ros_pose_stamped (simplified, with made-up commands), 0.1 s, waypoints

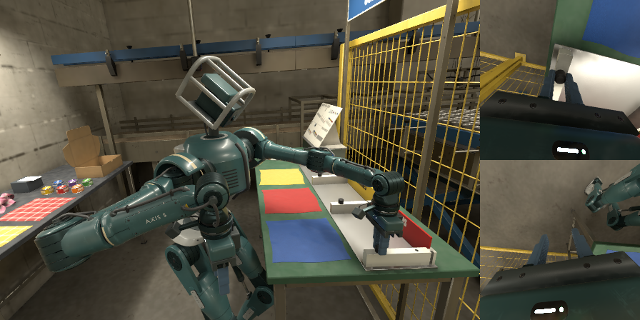R 299 -373 156, -1 0 -100, -75 66 1, 46. L 590 23 60, 0 0 -100, -50 86 0, 20. Base. Camera 579 -705 559, -51 81 -30, 86 51 -7
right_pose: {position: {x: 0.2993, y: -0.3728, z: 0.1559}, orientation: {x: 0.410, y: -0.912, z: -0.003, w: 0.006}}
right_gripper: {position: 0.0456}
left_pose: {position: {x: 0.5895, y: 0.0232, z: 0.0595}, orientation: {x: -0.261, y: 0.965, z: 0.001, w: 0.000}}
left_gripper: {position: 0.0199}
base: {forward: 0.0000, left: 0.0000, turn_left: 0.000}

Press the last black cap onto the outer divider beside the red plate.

right_pose: {position: {x: 0.2989, y: -0.3729, z: 0.1558}, orientation: {x: 0.410, y: -0.912, z: -0.003, w: 0.007}}
left_pose: {position: {x: 0.5885, y: 0.0235, z: 0.0595}, orientation: {x: -0.256, y: 0.967, z: 0.004, w: 0.005}}
left_gripper: {position: 0.0000}
base: {forward: 0.0000, left: -0.0005, turn_left: 0.000}
